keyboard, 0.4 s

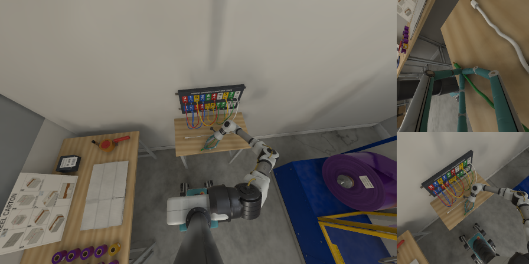R 56 1123 408, -63 68 -38, 58 73 35, 2, tips 0 -8 199, 6 2 197, -8 2 197. Base. Camera 1137, 0 90 45, 100 0 0

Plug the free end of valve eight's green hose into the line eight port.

> d7 r32 w6 z6 thumb 0 -10 4
